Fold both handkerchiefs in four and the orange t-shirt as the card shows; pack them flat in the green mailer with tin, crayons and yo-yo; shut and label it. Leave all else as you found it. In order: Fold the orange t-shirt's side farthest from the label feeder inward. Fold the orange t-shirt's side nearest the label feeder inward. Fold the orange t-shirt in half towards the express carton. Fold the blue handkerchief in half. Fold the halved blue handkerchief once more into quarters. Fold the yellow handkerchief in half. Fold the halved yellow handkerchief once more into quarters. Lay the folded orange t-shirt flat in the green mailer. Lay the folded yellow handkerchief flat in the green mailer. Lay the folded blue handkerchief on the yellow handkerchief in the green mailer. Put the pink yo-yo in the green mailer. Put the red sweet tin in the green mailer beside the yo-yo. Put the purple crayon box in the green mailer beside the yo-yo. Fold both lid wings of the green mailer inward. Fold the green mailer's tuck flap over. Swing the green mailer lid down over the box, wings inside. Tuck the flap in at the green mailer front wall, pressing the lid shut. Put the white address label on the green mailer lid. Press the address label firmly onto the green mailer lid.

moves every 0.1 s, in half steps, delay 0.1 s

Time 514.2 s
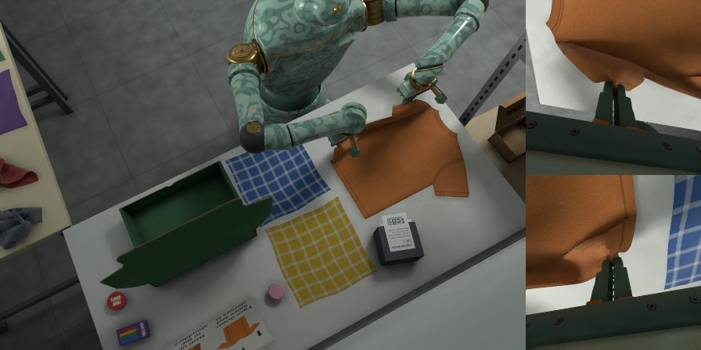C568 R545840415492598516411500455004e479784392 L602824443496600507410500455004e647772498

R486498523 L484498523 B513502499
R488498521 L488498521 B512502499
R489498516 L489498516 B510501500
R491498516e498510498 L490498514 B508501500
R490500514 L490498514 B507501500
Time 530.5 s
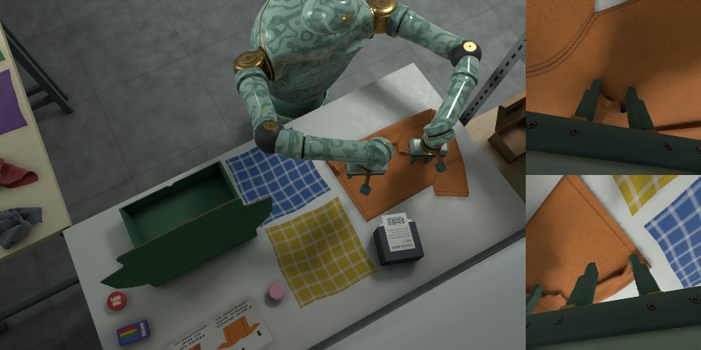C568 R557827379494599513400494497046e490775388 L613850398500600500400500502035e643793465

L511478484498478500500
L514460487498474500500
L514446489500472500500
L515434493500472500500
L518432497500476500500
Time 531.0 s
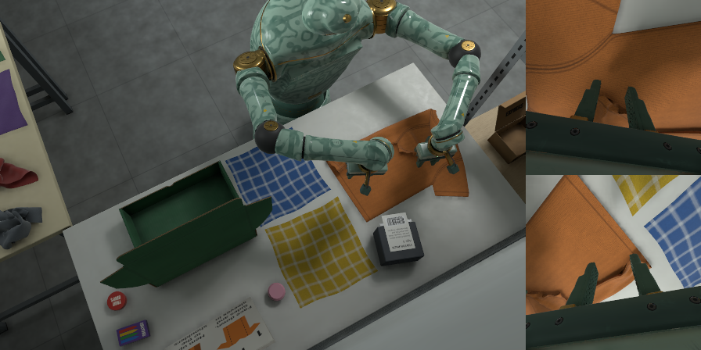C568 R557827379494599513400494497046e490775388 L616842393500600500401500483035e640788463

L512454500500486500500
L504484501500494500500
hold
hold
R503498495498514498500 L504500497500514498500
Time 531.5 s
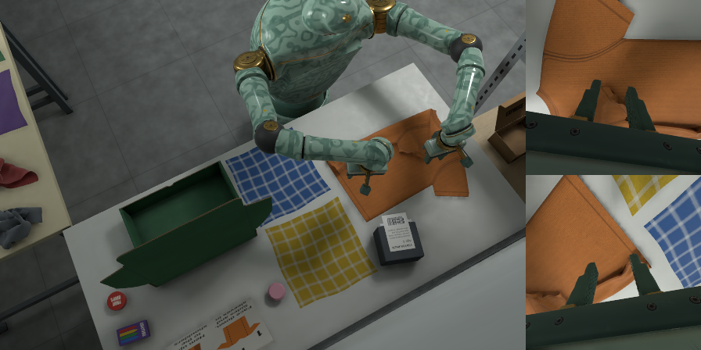C568 R557828379494599513400494497046e490775388 L619833393500600500404500471035e639782463

R506500489497528496497 L509504492502530498500
R507500484497534496500 L510506490504534497500
R507500484497534496500 L508506488504534497500
R505500485497534496500e495514495 L508504490502534498500
R505502485497534494500e495518493 L511504492502532498500
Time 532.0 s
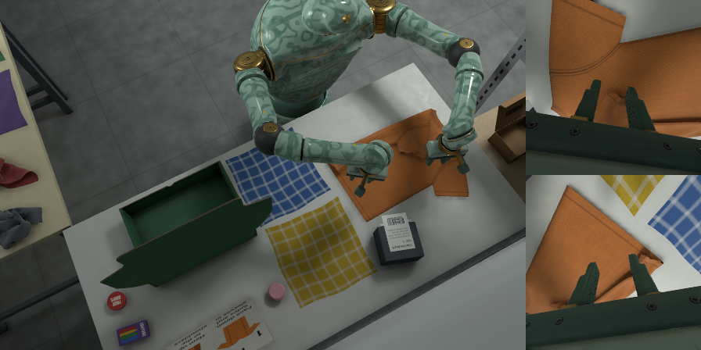C568 R559828376498599512402496520043e490776388 L621834391502600502400502494035e637785460

R506502487497534494500 L510504490504532497500
R506500489497534496497 L510502490502534498500
R506502487497534496497 L511506492502534498500
R508504486497534496500 L510506490504532497500
R506504487497534496500 L508504488503532495500
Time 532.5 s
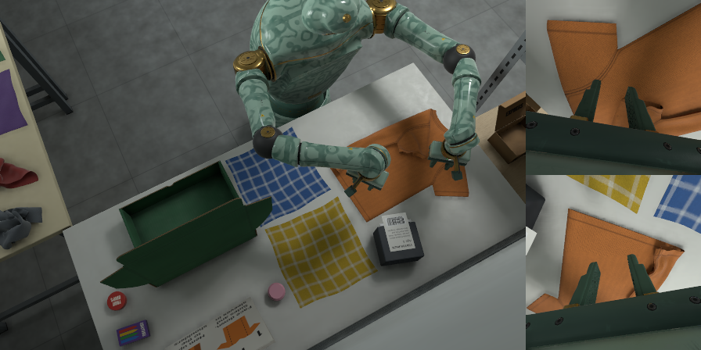C568 R560829371505600509414500551040e489780386 L624836388504600503404503526035e635788457

R506504487497534496500 L508504490501532496500
R506504489497534496500 L511504492502532498500
R506504489497534496497 L513504492502534498500
R506504487497534496497 L510504490502534498500
R506504487497534496500 L508504490504532497500
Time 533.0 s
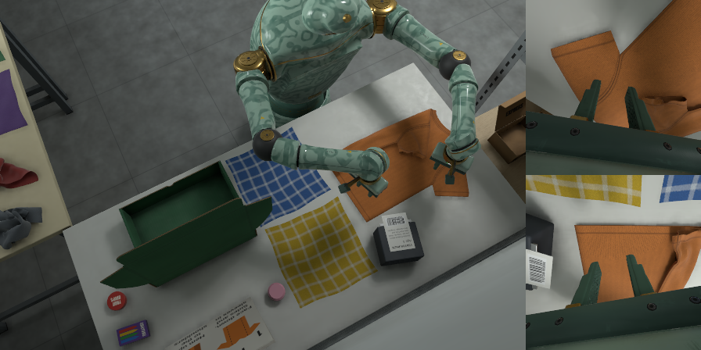C568 R562830368509599504435503576037e488782386 L627837385508600504417505555035e632791454

R506504489495534497500 L510504490504532497500
R504506489495532495500 L510504490502532498500
R504506489497532494500 L510504490502534498500
R506506489499534496500 L508504490504534497500
R506508489499534496500 L511504492504532497500
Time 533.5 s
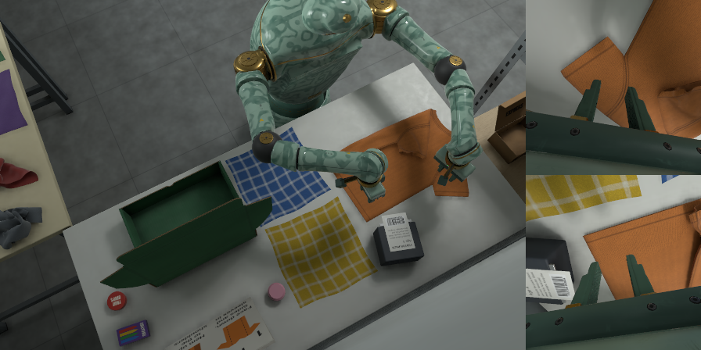C568 R564832364513599497463507593037e488785385 L629839382511599504438504579035e629794452

R504508489501532496497 L511506492502532498500
R504510489503530493497 L508506490502534498500
R504514489505530493500 L510504490502534498497
R504518489505530495500 L510504490502532498500
R504518491503530495500 L510504490502532498500
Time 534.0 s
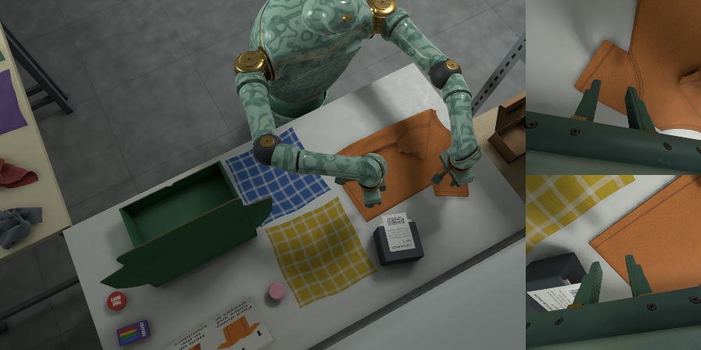C568 R565835361516599495494506600034e488788385 L632841379514599502466503594033e627796450

R504520491503532493500 L510504490503532495500
R504520489503532493500 L510504490504532497500
R502522491505530493500 L508504490502534498500
R503520493505528495500 L508504490502532498500
R501512496502518498500 L507500495500518498500
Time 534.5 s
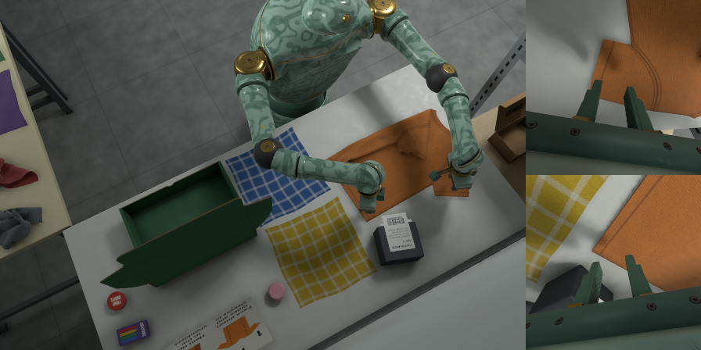C568 R567841358519598494524501597034e488794384 L635842376517599500497500600032e624798448

L502498500500506498500
hold
L498498502500500500500
R500500500 L498500500
R502508498 L500508500
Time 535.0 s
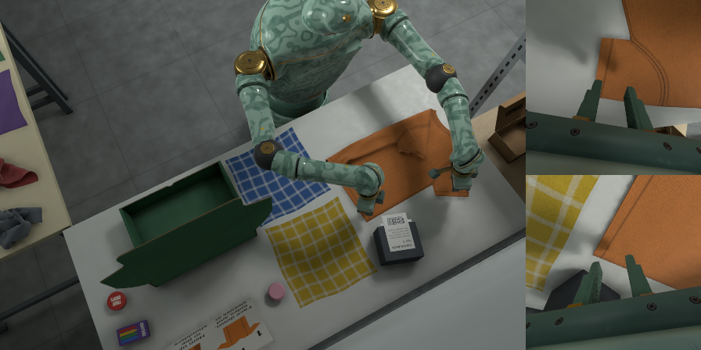C568 R567843357520598493531500595034e488795384 L636843375518598499506500600032e624798448

R504516497 L502516500
R504520497 L502518500
R506520497 L502518500
R506518497 L502518500
R504520497 L502520500
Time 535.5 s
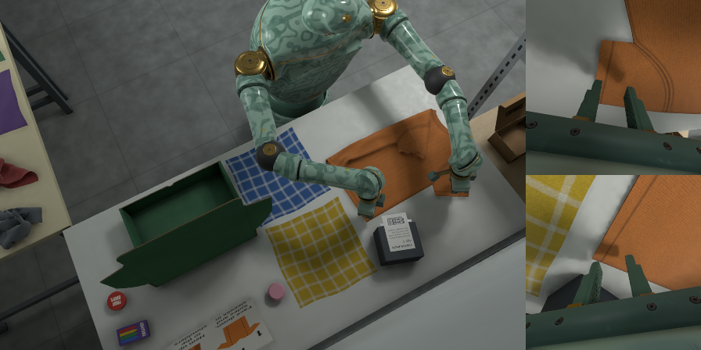C568 R568848356519598493531500595034e490797384 L637847375517598499506500600032e623800447

R503520495 L500520500
R504518497 L500518500
R502510500
R500502500
R500498500500500500497
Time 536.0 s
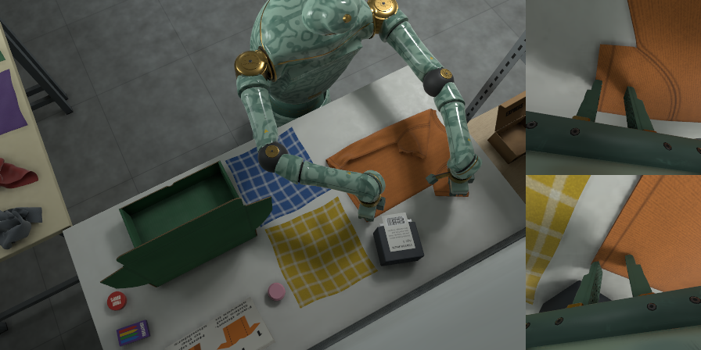C568 R569853355519598493531500595034e491800384 L637852374517598499506500600032e623803447

R500498500500500500509
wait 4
L500500502
hold
hold
hold
R498502502 L500500500
L500502500
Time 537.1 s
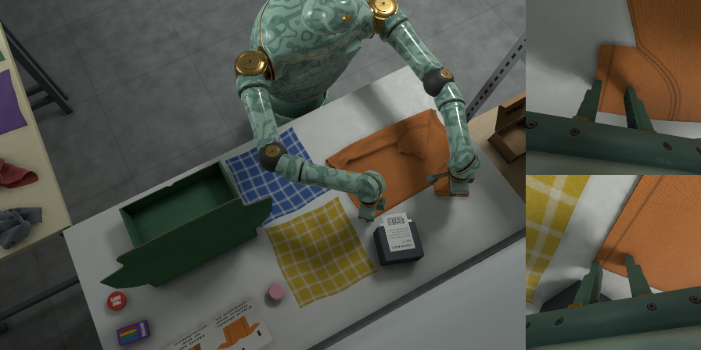C568 R569852355519598494531500595033e491800385 L637852374518598499506500600032e623803447

R500502500
hold
hold
hold
hold
R500502502
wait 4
L498502500
hold
hold
R500502502500500500493 L501502504500500500493
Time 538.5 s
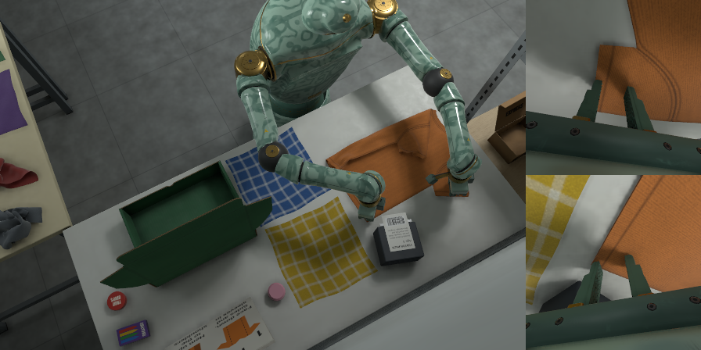C568 R569853355520598493531500595033e491800385 L637852374518598499506500600032e623803447

R501502506500500500490 L501502506500500500490
R501502508500500500493 L501502508500500500494
R501502506500500500490 L499502508500500500490
R501502506 L499502508
R501502508500500500494 L501502508502500500494
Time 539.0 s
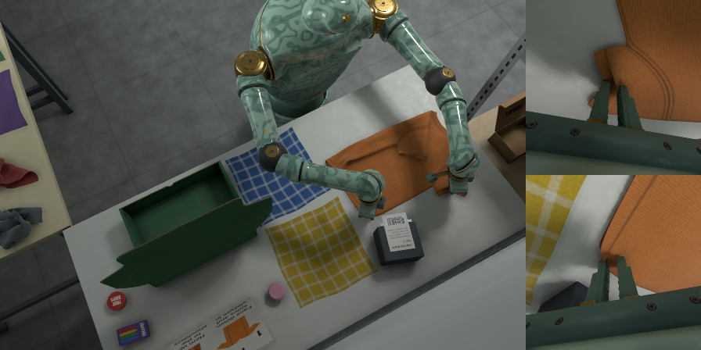C568 R569853356520598493531500595013e491801385 L637852375518598498506501600012e625804449

R504502509500500500494 L502502510502500500494
R504502511500500500495 L500502512
hold
hold
hold
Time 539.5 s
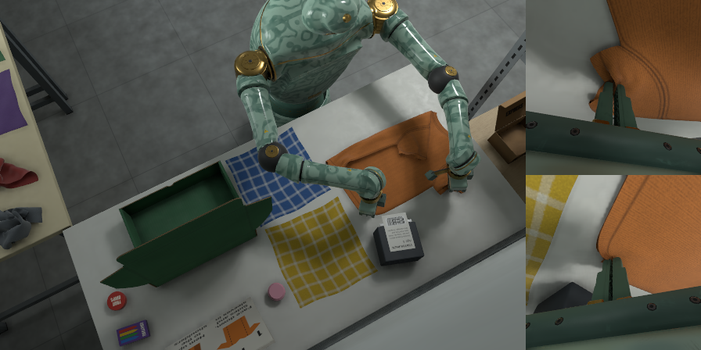C568 R570853358520598493532500595002e491801384 L637852377518598499506500600004e628804451

hold
hold
R498496502498492500500 L501490504498496500500
R499488504498486500500e498500498 L499476504498490500500
R499484504496484501500 L497468507498488500500
R497484505496482503500 L495468507498488500500
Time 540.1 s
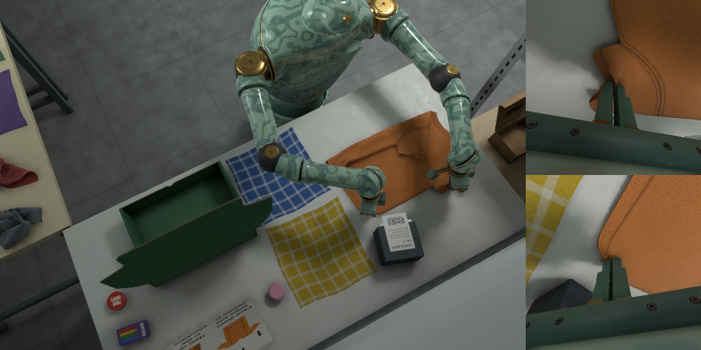C568 R570851358520598493525501597002e491801384 L637849378517598499501501600004e629803451

R497484505496482503500 L496468509496490501500
R499484506498484500500 L494470513496490501500
R497486505498484500500 L492472514496488501500
R495486505496482501500 L492472514498488500500
R495486507492478501500 L491470518496486501500
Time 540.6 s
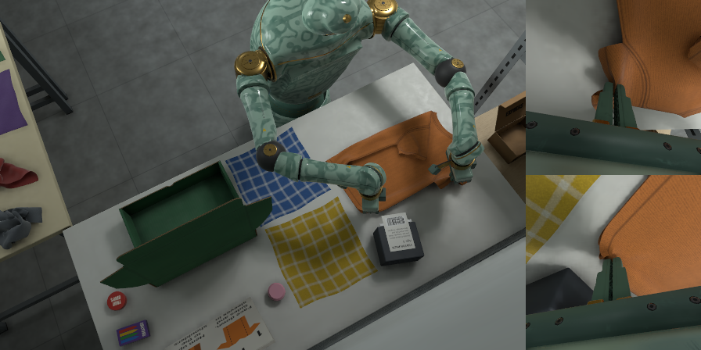C568 R569848359520598494509505599002e490798384 L635841381517598497490505599004e632800454

R494486509490476502500 L490470522494484499500
R492488512490476502500 L487470527492482499500
R492490512492476501500 L483472532492482499500
R492490512492476501500 L484476533492484499500
R492490512490476502500 L484480533492484499500
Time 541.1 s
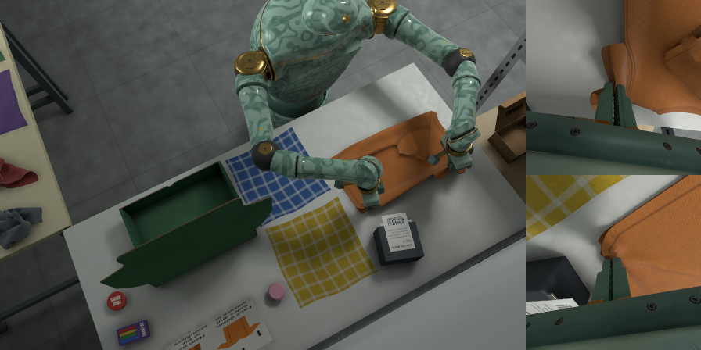C568 R568845361521597490487513598002e487795384 L632833387519598493475512596004e638795460

R492492514488476502500 L484486533492484501500
R492494514488476502500 L484490533490484502500
R492496514488476502500 L484494533488486502500
R493496516488474502500 L484494533488486502500
R491496516488474500500 L484494533488486502500
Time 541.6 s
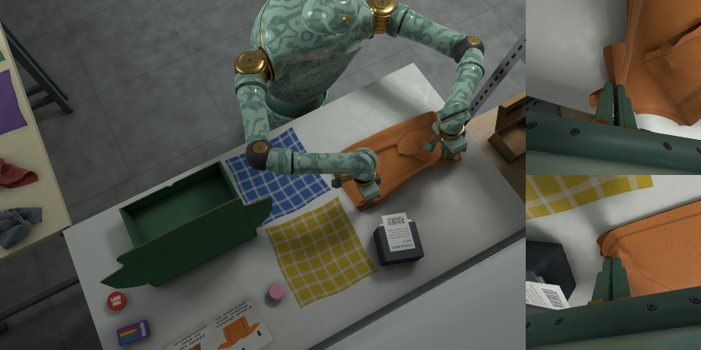C568 R566843365522596484464523590002e483793383 L628830396520597486461521590004e646792468

R490496514488478500500 L483496532490488502500
R494498511492486501500 L489498520494492501500
hold
R500500500
hold
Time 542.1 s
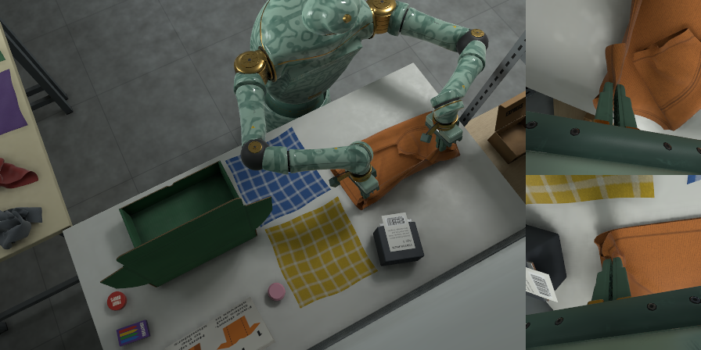C568 R564843367524595481452529583002e479792383 L625830401520596481454526585004e650792474

L498498502
hold
hold
hold
R496498509492494499500 L492502514495492497500
R490498514486490499500 L487506527493486495500
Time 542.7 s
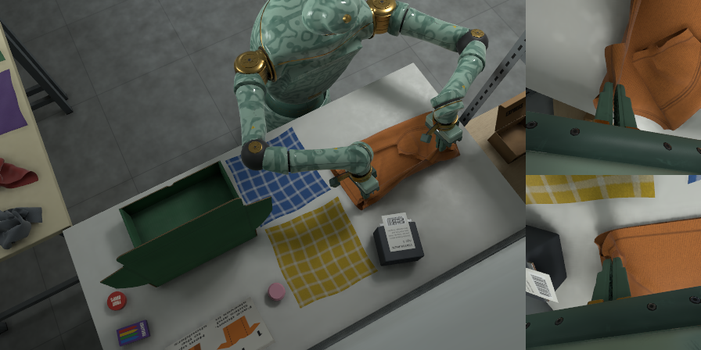C568 R564843367524595481452529583002e479792383 L625830401520596481454526585004e649792474

R489498516484488499500 L485506531491484496500
R491498516484486499500 L487508531491482496500
R491500516484486499500 L487510529491482496500
R491500516484488499500 L487512527493482495500
R490500514486488499500 L487514527493484497500
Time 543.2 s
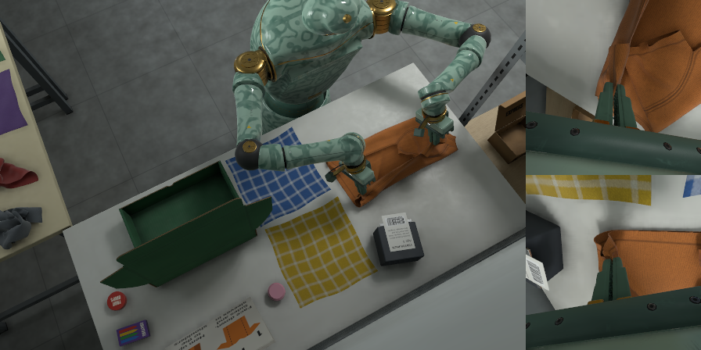C568 R562843371528591470444541572002e474791383 L622832409527593477443535575004e652790479

R490502514487488498500 L487516527493486497500
R493504516487490498500 L488518525491486496500
R492506514487490496500 L490520522491486496500
R492506514485490497500 L490522522493486497500
R490508514487490496500 L489522520493486497500
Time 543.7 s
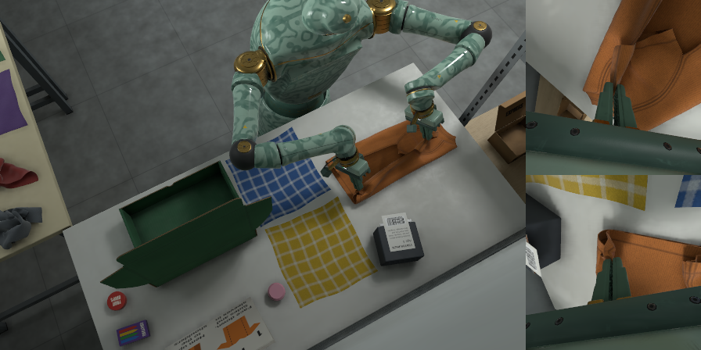C568 R560844375534586462438551560002e470792383 L619837416534590474435543563004e653790480

R492506512489492496500 L491522518493486497500
R494506509489492498500 L493522518493486497500
R494508509489494498500 L495522515493488497500
R496508509491494498500 L496522513493488497500
R497504505 L498514509
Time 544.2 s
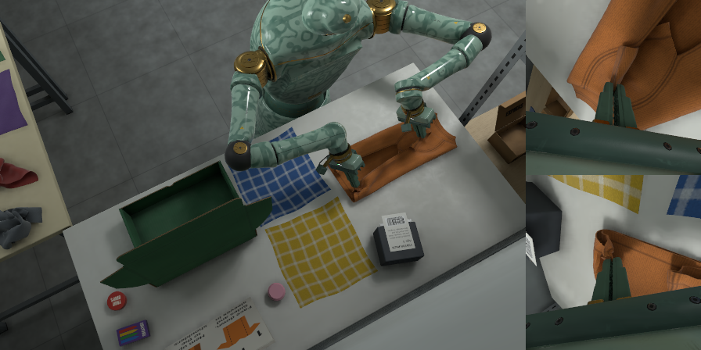C568 R558846378540580455435559549002e467793383 L617844420540588473429548551004e652790480

R498502502498500498500
hold
L498498500
hold
hold
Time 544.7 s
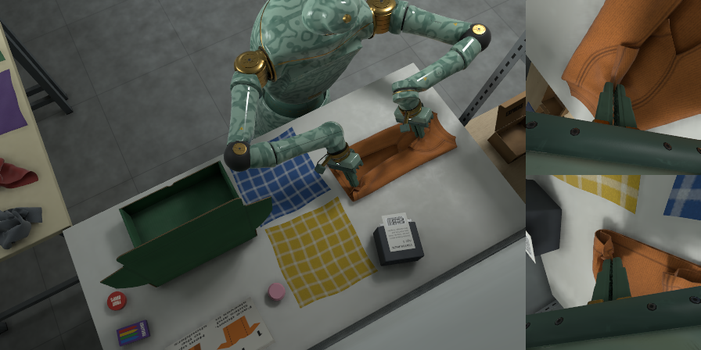C568 R557847378541579454436561546002e466794383 L616846421542587473427550548004e652791479

R497500505507502507500 L496500503503500504500
R495504507516504511516 L495502505506500509516
R495504507521506512500 L493504505506500511500
R495504507519506513500 L491504506506500513500
R494502509519506513500 L489504508508500513500
